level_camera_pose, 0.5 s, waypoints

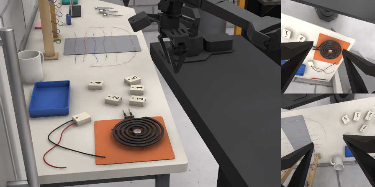R -60 381 1323, -2 100 1, 24 1 -97, 66. L 80 450 962, -1 100 -4, 19 -3 -98, 66. Camera 639, 0 49 87, 100 0 0
R485595581498600501524501403066 L520612490499600496519497402066

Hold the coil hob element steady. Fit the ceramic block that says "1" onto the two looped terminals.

R486600576497600500519501402050 L518616487491600498504498400052
